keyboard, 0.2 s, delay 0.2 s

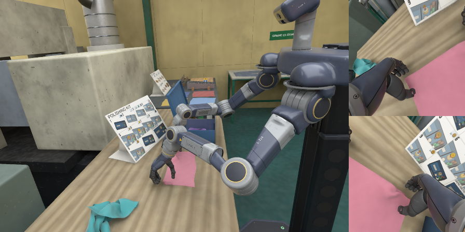R -47 573 975, 20 98 -3, -97 21 16, 59, tips 15 10 125, 21 83 125, 4 84 125, -12 84 122, -28 86 109. L -83 575 748, 20 98 -3, 97 -20 -16, 52, tips 15 -13 124, 21 -80 125, 4 -81 125, -12 -81 122, -27 -83 110. Base. Camera 603, -3 35 94, 100 8 0

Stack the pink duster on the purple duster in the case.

R> d5 r13 s1 q2 j2 L> d1 r9 s5 e1 j1
